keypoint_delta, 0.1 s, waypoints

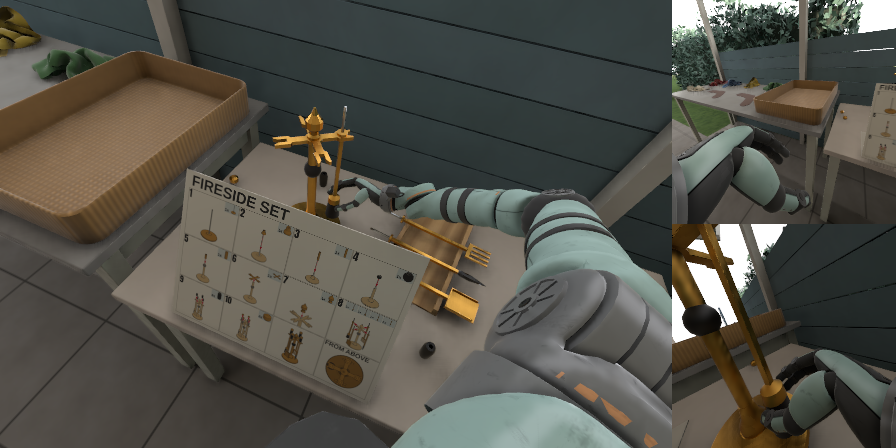R 49 553 544, -87 43 -24, -28 -3 96, 36, tips 13 15 104, 20 64 106, 5 63 105. L -527 374 3, 57 76 31, 48 0 -88, 46, tips 13 -10 105, 18 -68 105, 3 -69 105. Base. Head -39 44. Camera 634, 7 76 65, 100 -9 0

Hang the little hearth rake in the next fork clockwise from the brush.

R515492504500500505502500496t501504500i500496499m500499499 L501499500501502496497501504t500500500i500501500m500500500 B500500500
